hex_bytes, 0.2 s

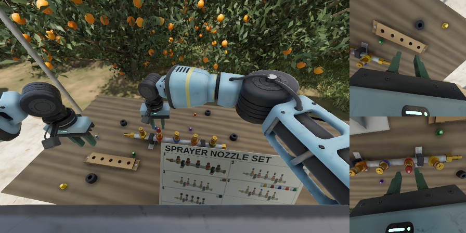R -76 420 344, 0 100 0, -100 0 0, 34. L -335 391 237, 0 100 0, -100 0 -5, 34. Base. Camera 571, 0 72 69, 100 0 0

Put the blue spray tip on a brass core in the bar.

8146B2733800800800B1F6BE67E81F8027FC721B13800800800
